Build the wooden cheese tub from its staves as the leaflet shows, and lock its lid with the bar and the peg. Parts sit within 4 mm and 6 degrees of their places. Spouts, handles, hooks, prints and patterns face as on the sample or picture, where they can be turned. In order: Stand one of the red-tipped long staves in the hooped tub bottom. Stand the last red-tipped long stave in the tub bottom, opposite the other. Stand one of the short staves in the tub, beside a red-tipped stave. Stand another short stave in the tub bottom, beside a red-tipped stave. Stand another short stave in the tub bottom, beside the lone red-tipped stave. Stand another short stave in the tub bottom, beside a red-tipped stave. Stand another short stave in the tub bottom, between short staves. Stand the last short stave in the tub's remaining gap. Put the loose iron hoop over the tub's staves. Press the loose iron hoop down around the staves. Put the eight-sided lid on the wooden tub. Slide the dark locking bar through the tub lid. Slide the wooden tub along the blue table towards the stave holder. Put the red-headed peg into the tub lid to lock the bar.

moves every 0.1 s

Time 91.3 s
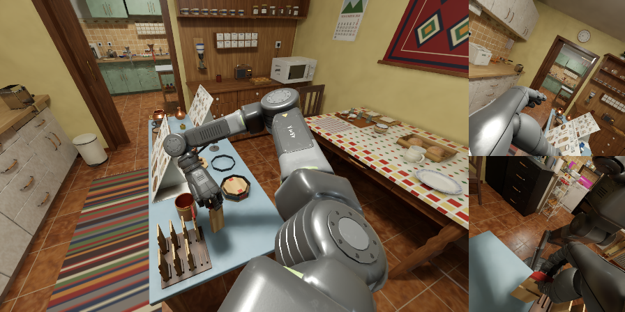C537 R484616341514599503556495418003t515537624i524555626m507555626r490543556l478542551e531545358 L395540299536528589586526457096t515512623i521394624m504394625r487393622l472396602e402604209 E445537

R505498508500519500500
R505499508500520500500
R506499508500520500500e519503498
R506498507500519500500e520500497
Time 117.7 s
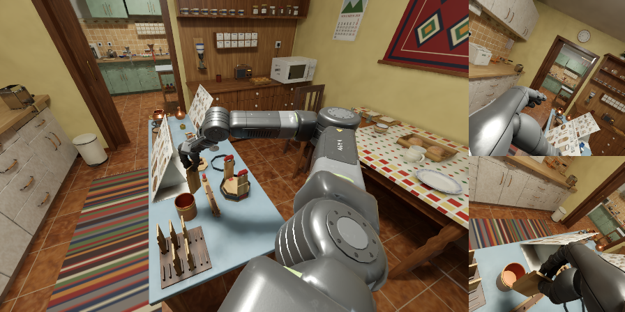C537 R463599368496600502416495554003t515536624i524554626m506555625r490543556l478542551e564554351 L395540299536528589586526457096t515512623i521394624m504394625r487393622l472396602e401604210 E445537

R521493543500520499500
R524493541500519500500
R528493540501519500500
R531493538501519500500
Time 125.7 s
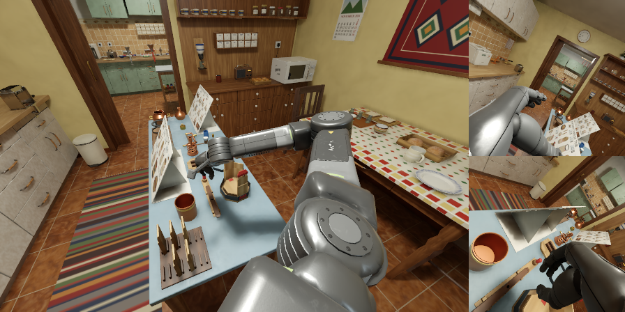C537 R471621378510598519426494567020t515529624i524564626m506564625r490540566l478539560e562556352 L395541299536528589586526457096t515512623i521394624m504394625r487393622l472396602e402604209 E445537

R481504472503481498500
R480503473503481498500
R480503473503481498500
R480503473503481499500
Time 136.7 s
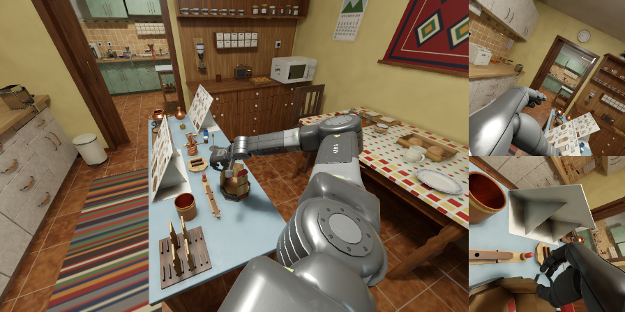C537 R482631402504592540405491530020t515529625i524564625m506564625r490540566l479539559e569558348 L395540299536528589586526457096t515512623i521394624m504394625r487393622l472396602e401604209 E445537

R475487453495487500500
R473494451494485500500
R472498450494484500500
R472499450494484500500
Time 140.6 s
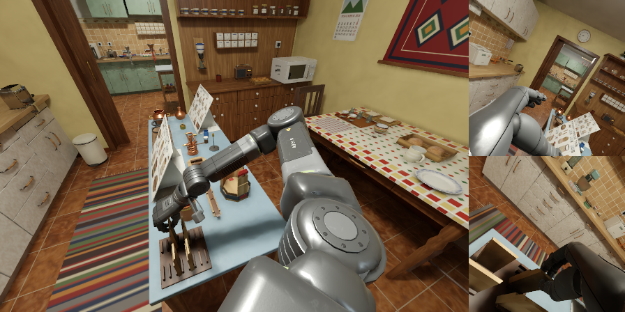C537 R444637333490599511408495461004t515539624i524557626m506557625r490540562l479540556e537557358 L395540299536528589586526457096t515512623i521394624m504394625r487393622l472396602e402604210 E445537

R500461499500499500500l500500498
R500452499500495500500r500500497l500500498
R501447499500491500500
R506449505500487500500i498493497r500501497l500501498
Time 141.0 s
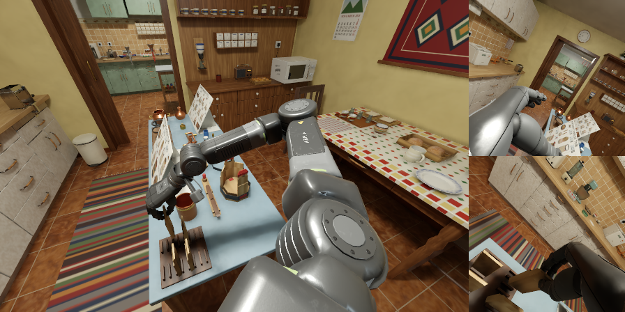C537 R444617334489599510412495453004t515539625i524557626m506557625r490540559l479540554e542551358 L395540299536528589586526457096t515512623i521394624m504394625r487393622l472396602e402604210 E445537

R516455514500484500500
R526470524499483500500
R535488531499483500500r499501498l500501498
R539503536500483500500e524506492
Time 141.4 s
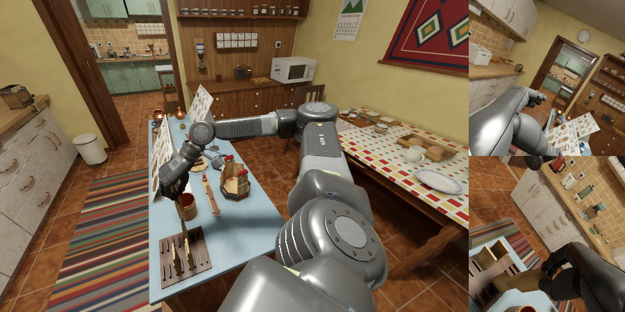C537 R456608345487599507425494434004t515539625i523557625m506557625r490541557l479541552e553552355 L395540299536528589586526457096t515512623i521394624m504394625r487393622l472396602e402604210 E445537

R540509537500483499500
R538509536500484500500r500502499
R539510536500484500500
R539510537501483499500
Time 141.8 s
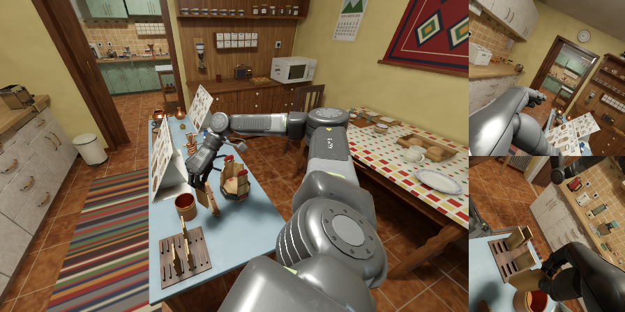C537 R472613360485599503442493419004t515539625i523557625m506557625r490542556l478541551e560554353 L395540299536528589586526457096t515512623i521394624m504394625r487393622l472396602e402604210 E445537

R539510537501483499500
R539511537501483499500
R538511537501483500500
R535516534501484500500
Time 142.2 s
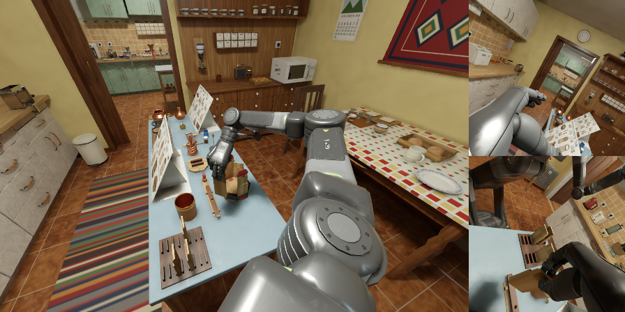C537 R486617374484599500461494408003t515539625i523557625m506557625r490543556l478541551e559555353 L395540299536528589586526457096t515512623i521394624m504394625r487393622l472396602e402604210 E445537

R530524529501486499500e483502507
R522529520501490498500e481502508
R511527510501494499500
R505519503
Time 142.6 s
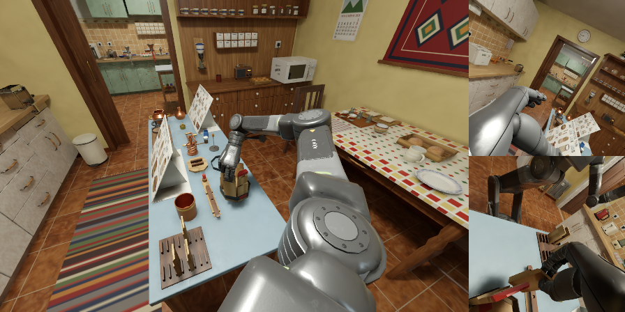C537 R495629383485599498475494403003t515539625i523557625m506557625r490543556l478541551e552557355 L395540299536528589586526457096t515512623i521394624m504394625r487393622l472396602e402604209 E445537

R502508500
hold
hold
hold
R501499504
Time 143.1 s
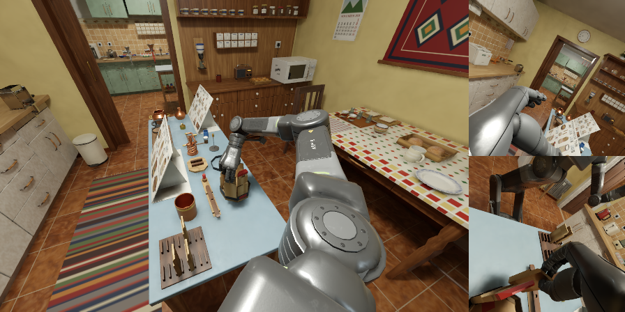C537 R495630384485599498475495403003t515539625i523557625m506557625r490543556l478541551e552557355 L395540299536528589586526457096t515512623i521394624m504394625r487393622l472396602e401604210 E445537

R503499510500500501500
R504500513500500502500
R504501512501499502500
R503502507
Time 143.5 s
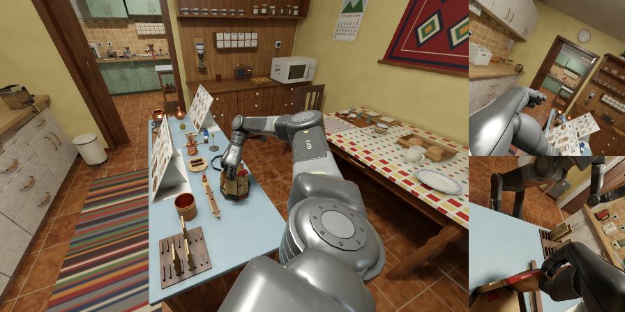C537 R496630388483599498475494403003t515539625i523557625m506557625r490543556l478541551e548558356 L395540299536528589586526457096t515512623i521394624m504394625r487393622l472396602e402604210 E445537

R501503501
R500506498
R500508498
R500510499
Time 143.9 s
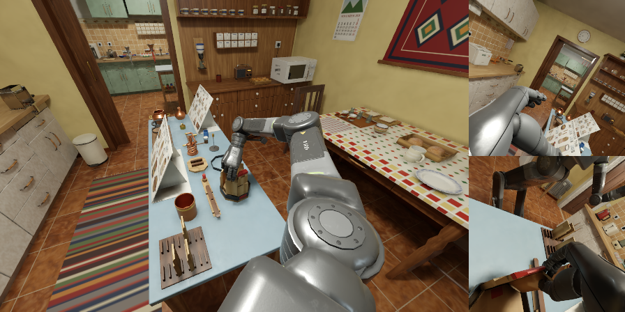C537 R497634389483598499476495403003t515539625i523557625m506557625r490543556l478541551e547559356 L395540299536528589586526457096t515512623i521394624m504394625r487393622l472396602e402604210 E445537

R500512499
R501513498
R501511498
R500507498
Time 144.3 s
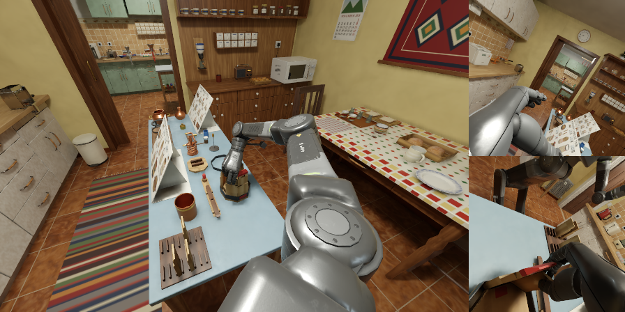C537 R497639389483598499476495403003t515539625i523557625m506557625r490543556l478541551e545562357 L395540299536528589586526457096t515512623i521394624m504394625r487393622l472396602e402604209 E445537

hold
hold
hold
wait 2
R501498498
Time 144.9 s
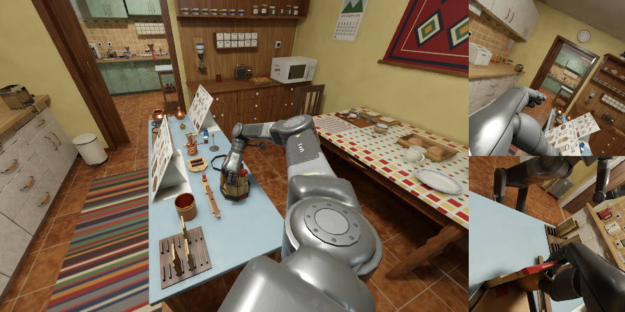C537 R497640389483598499476495403003t515539625i523557625m506557625r490543556l478541551e545562357 L395540299536528589586526457096t515512623i521394624m504394625r487393622l472396602e402604209 E445537

hold
Rt501512496i499494498
hold
hold
Rt500506498i500497499m500496498
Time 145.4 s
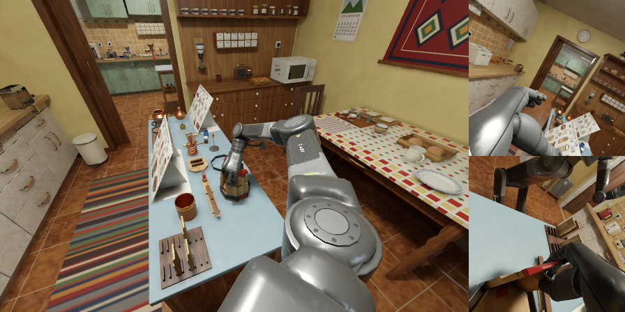C537 R497640389483598499476495403004t515539625i523557625m506557625r490543556l478541551e545562357 L395540299536528589586526457096t515512623i521394624m504394625r487393622l472396602e402604209 E445537

Rt499500500i500499500m500499500
Rt500499500i500501500m500501500
Rt500499500i500502500m500502500
Rt500499500i500503500m500503500
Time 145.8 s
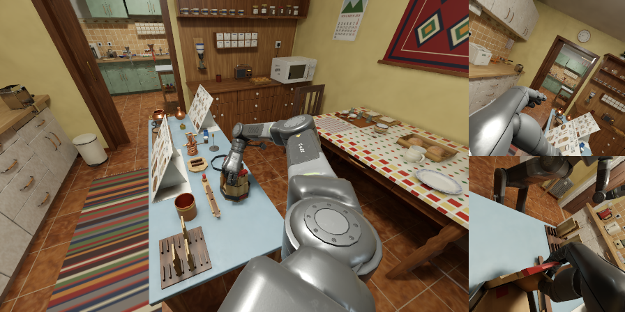C537 R497640389483598499476495403008t515537625i524559625m507559626r490543556l478541551e545562357 L395540299536528589586526457096t515512623i521394624m504394625r487393622l472396602e402604209 E445537

Rt500498500i500503500m500503500
Rt500493500i500506500m500506500r500500503l500500502
Ri500504500m500504500r500499504l500499503
Rr500498507l501498506
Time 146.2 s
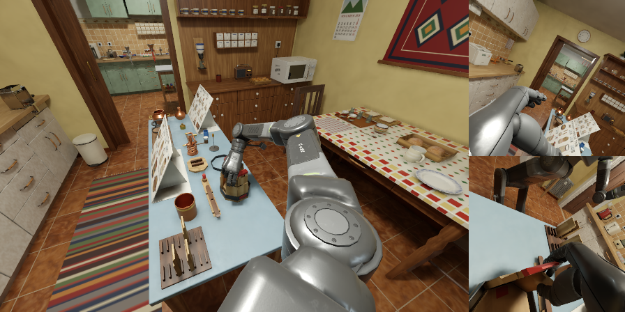C537 R497640389483598499476495403019t515531625i524564625m507564626r490542559l478541553e545562357 L395540299536528589586526457096t515512623i521394624m504394625r487393622l472396602e402604210 E445537

hold
Rr500500504l500500503
Rr500500502l500500502
Rr500500502l500500502
hold
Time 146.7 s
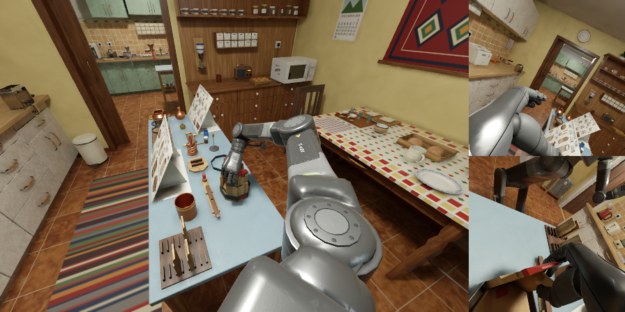C537 R497640389483598499476495403020t515530625i524564625m507564626r490541565l478539559e545562357 L395540299536528589586526457096t515512623i521394624m504394625r487393622l472396602e402604210 E445537

R500492499r500500502
R500482499r500499501
R497475492500497499500
R492473481500492499500e508487499
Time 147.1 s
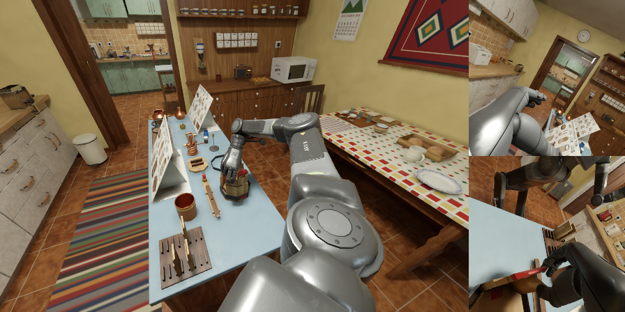C537 R496633387484599498479495402020t515530625i524564625m507564626r490540566l479540559e547560356 L395540299536528589586526457096t515512623i521394624m504394625r487393622l472396602e402604209 E445537

R488478474499487498500e501488500
R487487474499483498500
R489495478500481497500
R489497480500481497500
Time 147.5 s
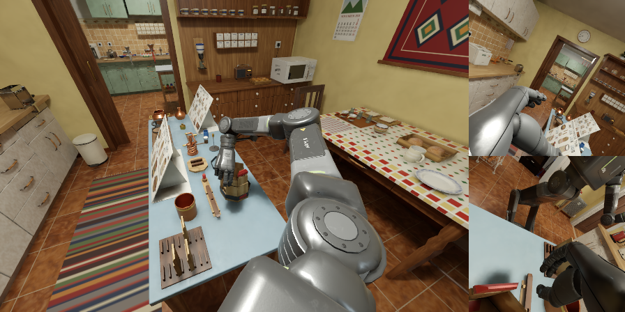C537 R491629378488599495503495400020t515530625i524564625m507564626r490540566l479540559e546557357 L394540299536528589586526457096t515512623i521394624m504394625r487393622l472396602e402604210 E445537

R490497479500481497500
R490498478500480498500
R491498479500481498500
R490498479500481497500
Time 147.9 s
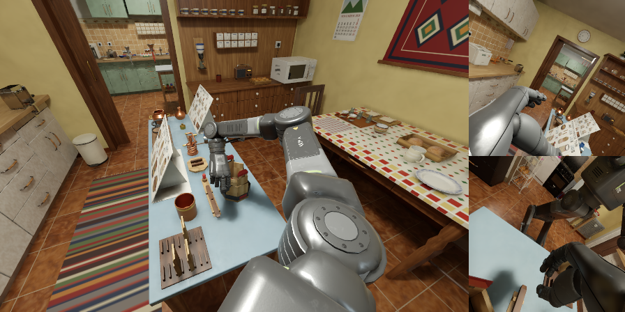C537 R488628370493599492530494405020t515530625i524564625m507564626r490540566l479540559e541556358 L395540299536528589586526457096t515512623i521394624m504394625r487393622l472396602e402604210 E445537

R490499479501481497500e483495503
R489499479501481498500
R490499479501481498500
R491499479501481498500
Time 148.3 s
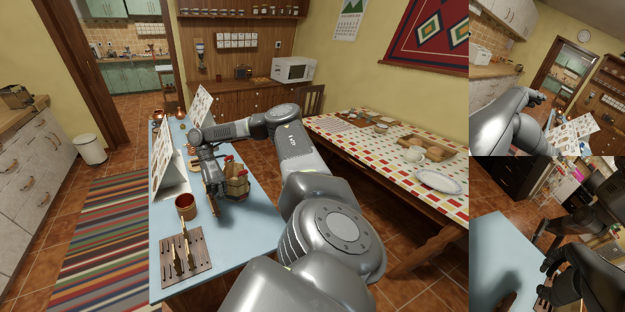C537 R484628362498600492552494414020t515530625i524564625m507564626r490540566l479540559e534555359 L395540299536528589586526457096t515512623i521394624m504394625r487393622l472396602e402604210 E445537

R490498478502481498500
R490498478502481498500
R490498478502481498500
R490499478502481498500e479495499
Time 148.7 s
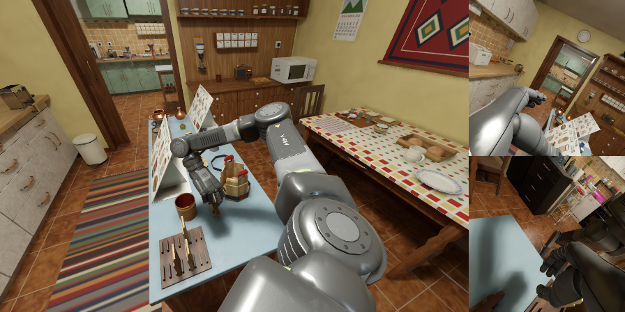C537 R480628353503600496575495434020t515530625i524564625m507564626r490540566l479540559e527554359 L395540299536528589586526457096t515512623i521394624m504394625r487393622l472396602e402604210 E445537

R490499479502481498500
R490499479502481498500
R491499478502481499500
R491499478502481499500
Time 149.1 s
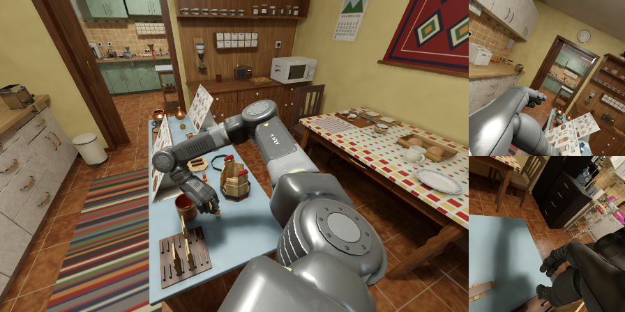C537 R476628346506600499589494454020t515530625i524564625m507564626r490540566l479540559e519553358 L395540299536528589586526457096t515512623i521394624m504394625r487393622l472396602e402604210 E445537

R491498478502481499500
R490498478503481499500
R490499478503481500500e477494495
R491499478502481500500
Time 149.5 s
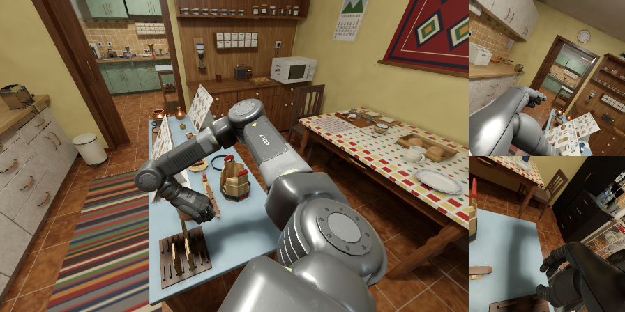C537 R472628336506600506598495483020t515530625i524564625m507564626r490540566l479540559e510551357 L395540299536528589586526457096t515512623i521394624m504394625r487393622l472396602e402604210 E445537

R491499478502481499500
R491499479503481499500
R491500479503481500500
R491499479502481501500
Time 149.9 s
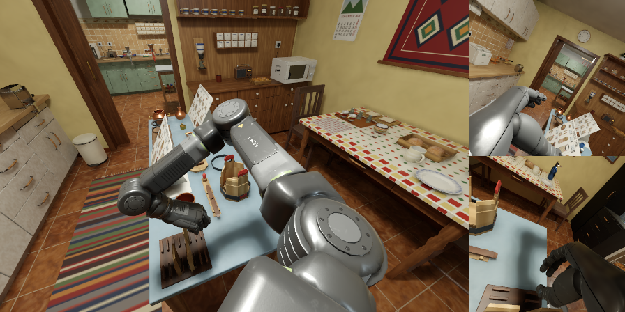C537 R468628329505599510600494507020t515530625i524564625m507564626r490540566l479540559e500551354 L395540299536528589586526457096t515512623i521394624m504394625r487393622l472396602e402604210 E445537

R491500477502481501500
R490501475503481501500
R490503475502484500500e473500487
R490505477501489500500e474501486
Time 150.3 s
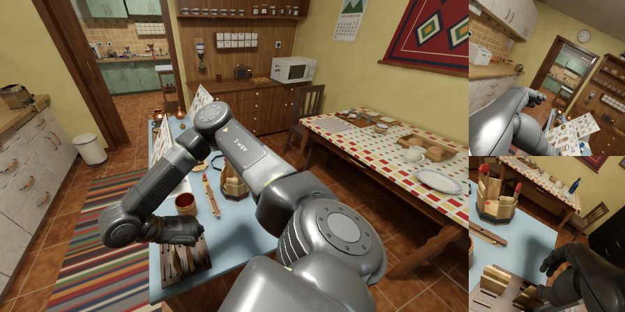C537 R464629319501599514594494534020t515530625i524564625m507564626r490540566l479540559e489551349 L395540299536528589586526457096t515512623i521394624m504394625r487393622l472396602e402604210 E445537

R493505483501494500500
hold
R500500498
hold
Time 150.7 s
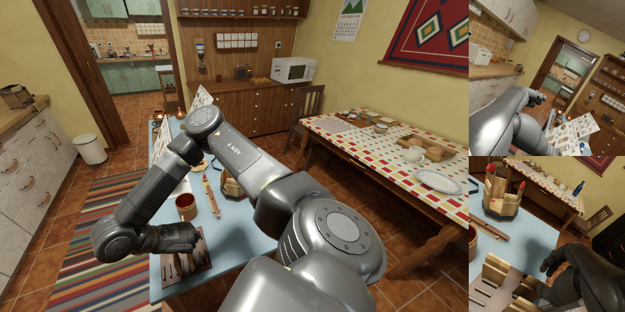C537 R462631316500599515592494538020t515530625i524564625m507564626r490540566l479540559e485552346 L395540299536528589586526457096t515512623i521394624m504394625r487393622l472396602e402604210 E445537

hold
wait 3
R501500500
hold
hold
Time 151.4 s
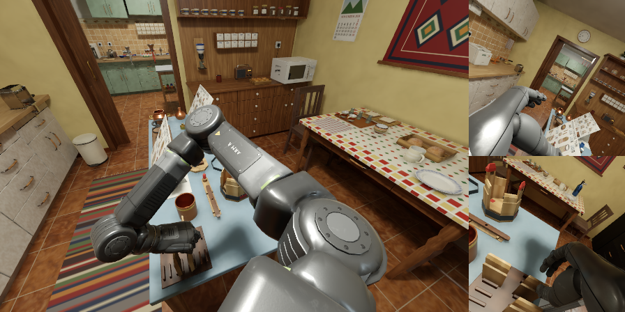C537 R462631316500599515593494537020t515530625i524564625m507564626r490540566l479540559e485552346 L395540299536528589586526457096t515512623i521394624m504394625r487393622l472396602e402604210 E445537

hold
R500505500
R501511500t500505500i500497500m500497500
R501516500500500501500t500507500i500495500m500494500
R501517500i500495500
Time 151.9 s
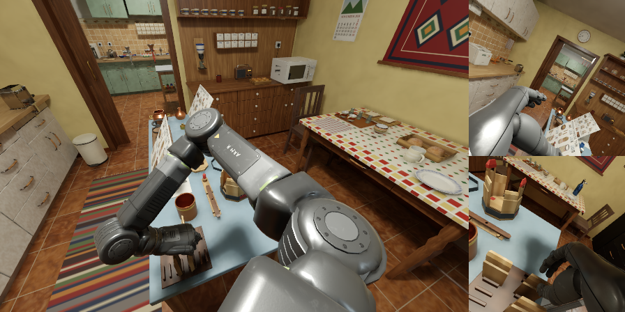C537 R462635316500599515593495537014t515533625i524562625m507562626r490540566l479540559e484554346 L395540299536528589586526457096t515512623i521394624m504394625r487393622l472396602e402604210 E445537

R501517500t500506500i500495500m500494500
R501513499500499500500t500506500i500495500m500494500
R501507499t500506500i500495500m500494500
Rt500505499i500499500m500498499
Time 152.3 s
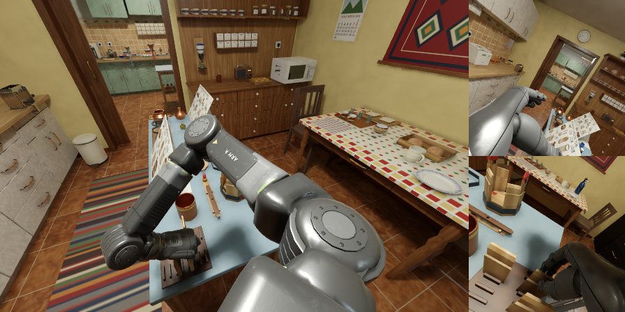C537 R462641316500599515592495538005t515537626i524557626m507556627r490540566l479540559e484558346 L395540299536528589586526457096t515512623i521394624m504394625r487393622l472396602e402604210 E445537

Rt501510496i499497498m499497497r500500499
Rt502515494i499495497m499495496r500500497l500500497
Rt502516494i498493497m499492496l501500497
R500494499r500500497
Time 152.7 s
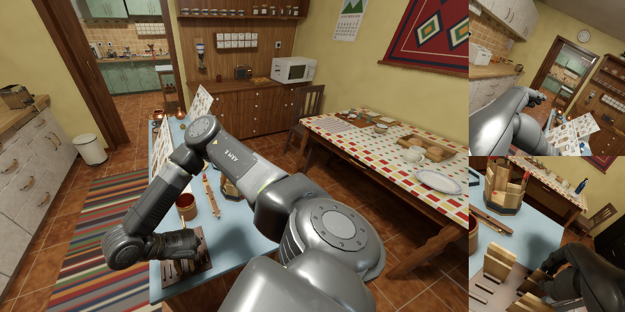C537 R462641316499599515592495538004t515539625i524557625m506557625r490540564l479540557e484558346 L395540299536528589586526457096t515512623i521394624m504394625r487393622l472396602e402604210 E445537

R500483499r500500497l501501498
R500470499500501500500i499493498l500500498
R501458500500503500500r500500497l500500498e507472503
R501452500500508500500t501514495r500500497l500500498e506460500
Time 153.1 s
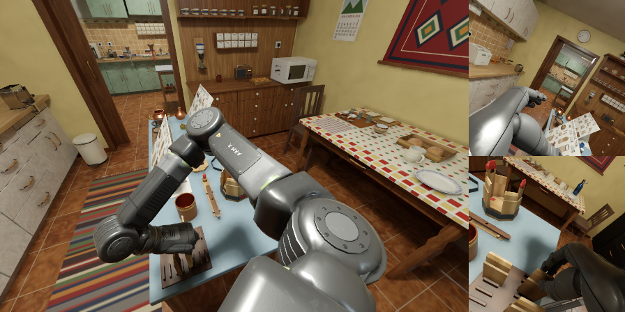C537 R462630316500599515593495537003t515539625i524557625m506557625r490540561l479540555e486551347 L395540299536528589586526457096t515512623i521394624m504394625r487393622l472396602e402604210 E445537

R501453500500514500500e509462500
R501459501500519500500r500501498l500501498e512473502
R502467503500520500500e514484504
R503472507500520500500e517487506
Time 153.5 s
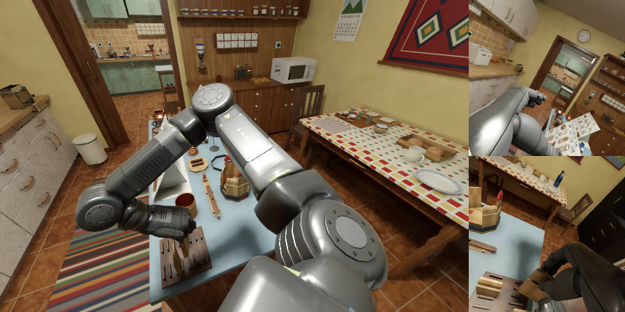C537 R462613317503599514599495514003t515539625i524557625m506557626r490540558l478541552e490539348 L395540299536528589586526457096t515512623i521394624m504394625r487393622l472396602e402604210 E445537

R505477511500520500500r499501499l500501499
R507481515500520500500
R509486518500520500500
R510490521500520500500r500501499
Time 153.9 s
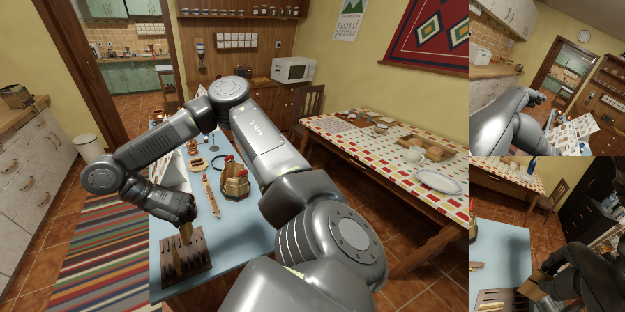C537 R464606322506599513599495489003t515539625i524557625m506557626r490541557l478542552e499536351 L395540299536528589586526457096t515512623i521394624m504394625r487393622l472396602e402604210 E445537

R511493522500520499500
R510495523500520499500e523500507
R510496523500520500500
R510496523501520500500
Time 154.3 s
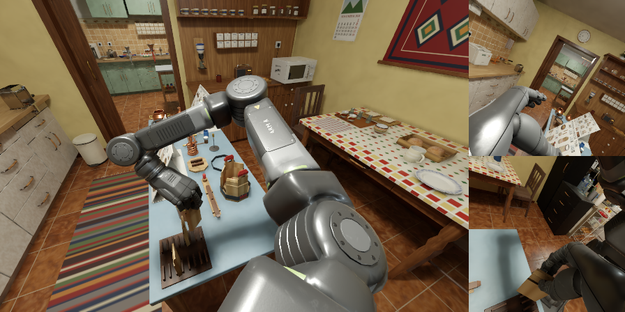C537 R469603333510599510590495457003t515539625i524557625m506557626r490542556l478542551e509537355 L395540299536528589586526457096t515512623i521394624m504394625r487393622l472396602e402604210 E445537

R511496523501520500500
R510496523500519500500
R510496523500520500500
R511496522500520500500e520500502
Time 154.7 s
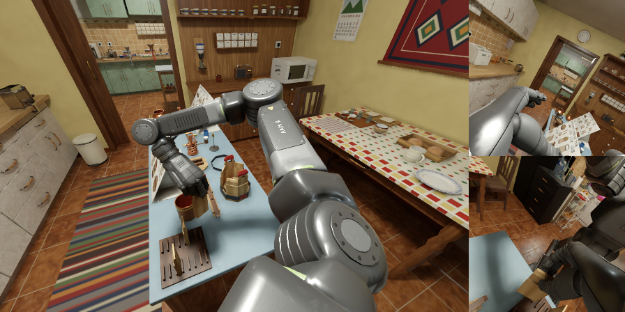C537 R472602342513599507577495436003t515539625i524557625m506557626r490542556l478542551e519539357 L395540299536528589586526457096t515512623i521394624m504394625r487393622l472396602e402604210 E445537

R511496522501520500500e519501502
R510495522501519500500e517504502
R510496522500519500500e518503501
R510496523500520500500
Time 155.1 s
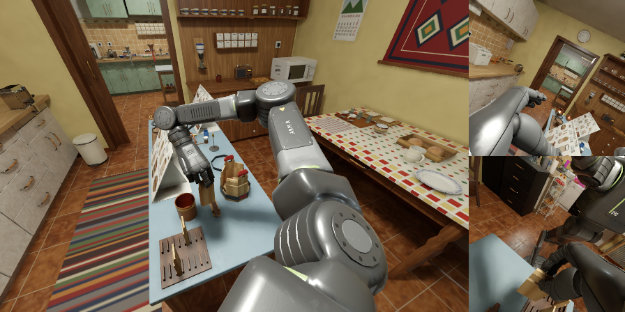C537 R477601352514599503553495415003t515539625i524557625m506557626r490542556l478542551e527540357 L395540299536528589586526457096t515512623i521394624m504394625r487393622l472396602e402604210 E445537

R510495523501520500500
R511496522501520500500
R511496522500520500500
R512496521500520500500
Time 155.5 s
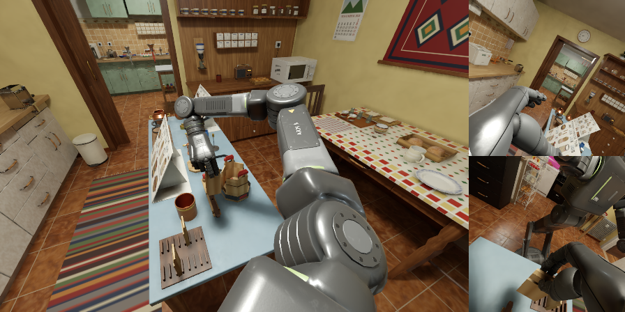C537 R481600362514599498526495404003t515539625i524557625m506557626r490542556l478542551e533542358 L395540299536528589586526457096t515512623i521394624m504394625r487393622l472396602e402604210 E445537

R513495521500519500500
R515495520501520500500
R516495519501520500500
R517495518500520500500
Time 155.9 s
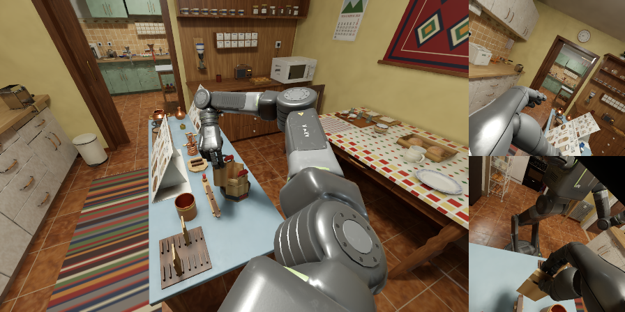C537 R487598371514599494497495400003t515539625i524557625m506557626r490542556l478542551e540544357 L395540299536528589586526457096t515512623i521394624m504394625r487393622l472396602e402604210 E445537

R517495518500519500500
R518495517500520500500
R519495516501520500500
R521494515501520500500
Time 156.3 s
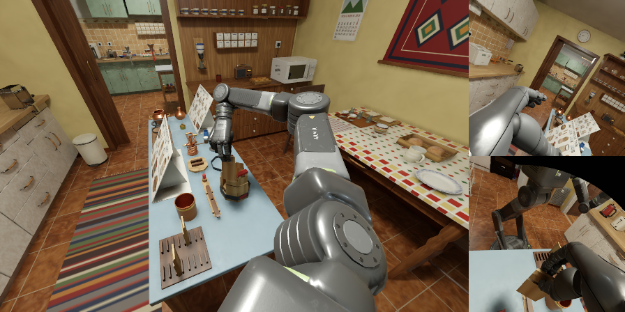C537 R494597379511599491469494405003t515539625i524557625m506557626r490542556l478542551e548546356 L395540299536528589586526457096t515512623i521394624m504394625r487393622l472396602e402604210 E445537

R521494514500519500500
R521495514500520500500
R520495514500520500500
R521495514500520500500
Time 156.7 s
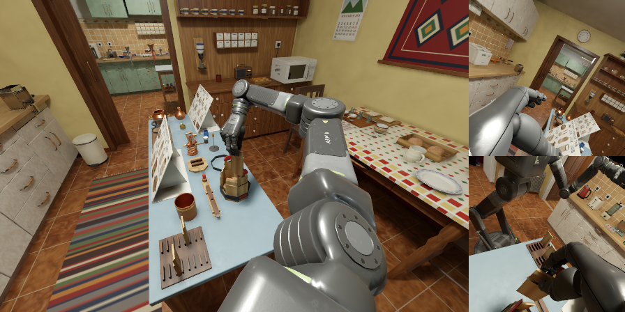C537 R503595385508599487443494418003t515539625i524557625m506557626r490542556l478542551e556549354 L395540299536528589586526457096t515512623i521394624m504394625r487393622l472396602e401604210 E445537

R521495514500520499500
R521495514501520499500
R521495514501519500500
R521497514500520500500
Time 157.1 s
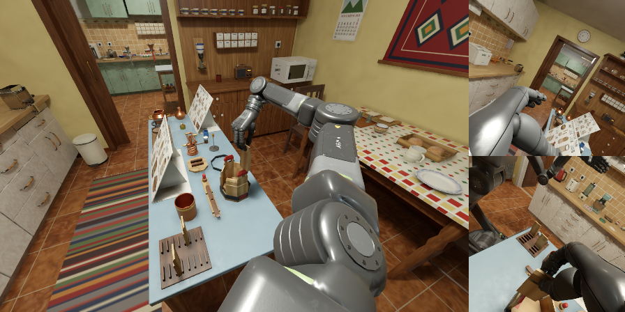C537 R511594392505599486422495437003t515539625i524557625m506557626r490542556l478542551e563551351 L394540299536528589586526457096t515512623i521394624m504394625r487393622l472396602e401604209 E445537

R520501514500520500500
R519506512500520500500
R516512510501520500500
R512518507501519500500
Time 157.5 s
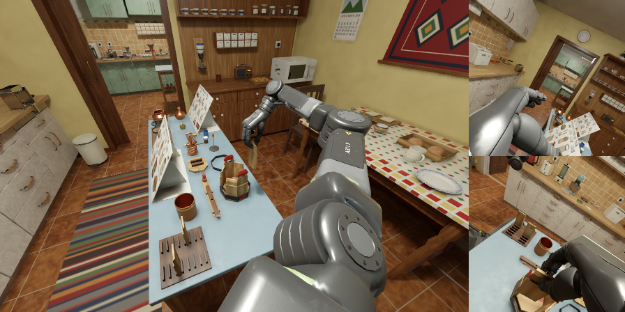C537 R519597398500599485408494462003t515539625i524557625m506557626r490542556l478542551e569555347 L394540299536528589586526457096t515512623i521394624m504394625r487393622l472396602e401604209 E445537

R507522504500519500500
R504523501500520500500
R502524500500520500500e519517485 Le500500501
R501524499501520500500
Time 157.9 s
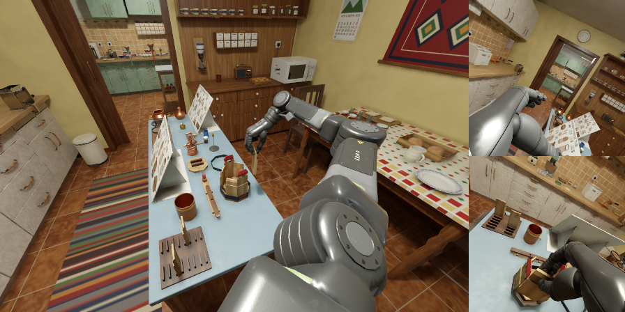C537 R521607399496599485401495489003t515539625i524557625m506557626r490542556l478542551e577560342 L394540299536528589586526457096t515512623i521394624m504394625r487393622l472396602e401604209 E445537

R500526498501520500500
R501531498500520500500
R500536498500518500500
R500537499500514500500
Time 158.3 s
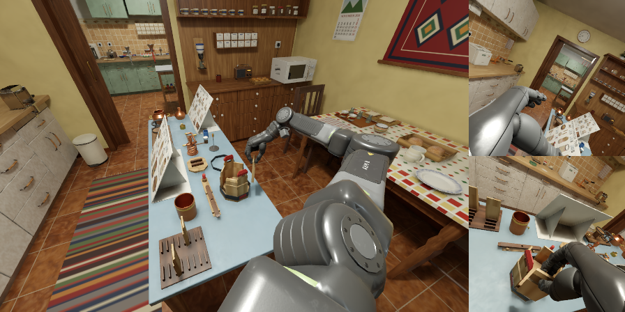C537 R521620399492599487402495517003t515539625i524557625m506557626r490542556l478542551e583565337 L394540299536528589586526457096t515512623i521394624m504394625r487393622l472396602e401604210 E445537

R500531499501509500500
R500521499
hold
hold
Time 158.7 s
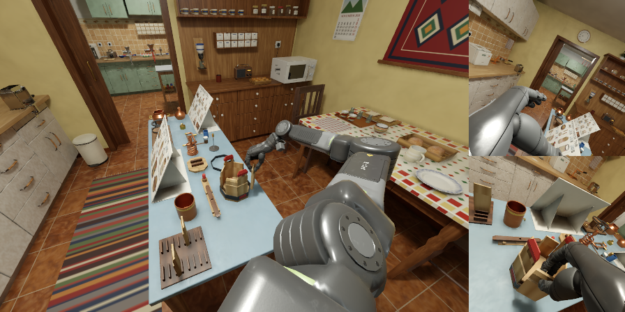C537 R521630399492599488403495525003t515539625i524557625m506557626r490542556l478542551e584566336 L394540299536528589586526457096t515512623i521394624m504394625r487393622l472396602e401604210 E445537

hold
hold
R500499499500501500500
hold
R496499499500500500500
